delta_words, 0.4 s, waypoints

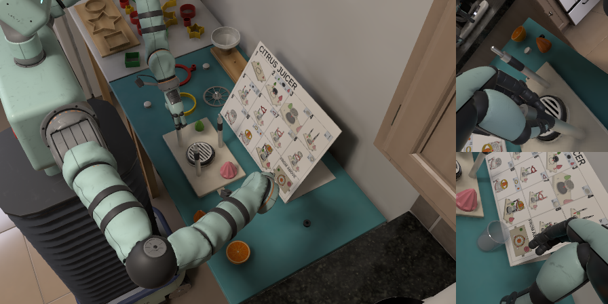R 82 1006 594, -1 100 0, 35 0 94, 65, tips 12 0 104, 17 78 106, 4 78 105. L -165 1067 893, 0 100 0, -50 0 86, 7, tips 12 -29 104, 19 -48 104, 3 -50 104. Base. Camera 1999, -1 81 59, 100 1 0

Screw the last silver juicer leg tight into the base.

R right 1 down 1 near 1 close 1t500500500m500501501 L up 1 cw 52 close 7t503482493i498509496m500502499 B500500500
